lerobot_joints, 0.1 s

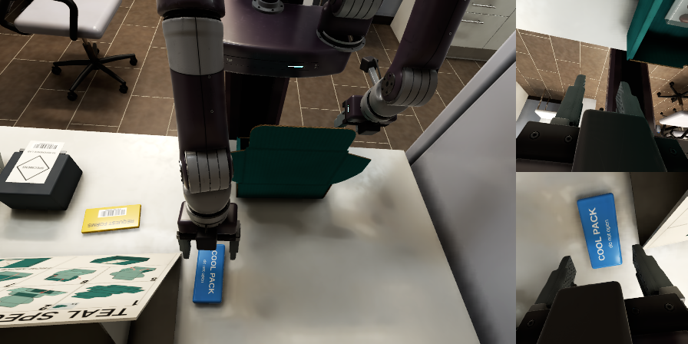R joints -10 54 9 81 -5 25 14, 577 -110 76, 21 0 -98, 0 -100 0, 79. L joints 2 26 15 119 -2 48 0, 287 202 154, -46 0 -89, 1 -100 -1, 44. Torso joints 681. Base. Camera 744 -71 607, -56 9 -83, 1 99 10
{"right_j1.pos": -9.6, "right_j2.pos": 53.8, "right_j3.pos": 8.7, "right_j4.pos": 80.5, "right_j5.pos": -5.2, "right_j6.pos": 25.1, "right_j7.pos": 14.2, "right_grip.pos": 84, "left_j1.pos": 2.1, "left_j2.pos": 26.0, "left_j3.pos": 14.7, "left_j4.pos": 118.5, "left_j5.pos": -1.6, "left_j6.pos": 47.8, "left_j7.pos": -0.3, "left_grip.pos": 47, "t1.pos": 680.5, "forward.pos": 0.0, "left.pos": 0.0, "turn_left.pos": 0.0}

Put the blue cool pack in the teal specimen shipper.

{"right_j1.pos": -9.7, "right_j2.pos": 57.6, "right_j3.pos": 10.3, "right_j4.pos": 78.9, "right_j5.pos": -6.2, "right_j6.pos": 21.2, "right_j7.pos": 15.3, "right_grip.pos": 79, "left_j1.pos": 2.1, "left_j2.pos": 26.0, "left_j3.pos": 14.8, "left_j4.pos": 118.5, "left_j5.pos": -1.6, "left_j6.pos": 47.8, "left_j7.pos": -0.3, "left_grip.pos": 47, "t1.pos": 680.6, "forward.pos": 0.1, "left.pos": 0.0, "turn_left.pos": 0.0}
